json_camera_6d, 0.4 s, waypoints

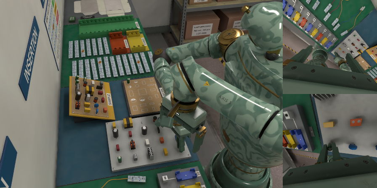R 166 223 1089, 12 91 41, -30 -36 88, 15. L 106 114 721, 0 74 68, -66 -51 55, 110. Base. Camera 931, -1 -74 -68
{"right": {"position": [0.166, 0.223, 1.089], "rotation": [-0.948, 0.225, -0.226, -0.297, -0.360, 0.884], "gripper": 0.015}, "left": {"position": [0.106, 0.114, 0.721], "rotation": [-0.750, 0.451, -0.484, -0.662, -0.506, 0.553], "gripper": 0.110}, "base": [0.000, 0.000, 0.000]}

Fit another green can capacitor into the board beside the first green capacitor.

{"right": {"position": [0.168, 0.226, 1.086], "rotation": [-0.949, 0.222, -0.226, -0.308, -0.475, 0.825], "gripper": 0.000}, "left": {"position": [0.106, 0.114, 0.721], "rotation": [-0.750, 0.451, -0.484, -0.662, -0.506, 0.553], "gripper": 0.110}, "base": [0.000, 0.000, 0.000]}
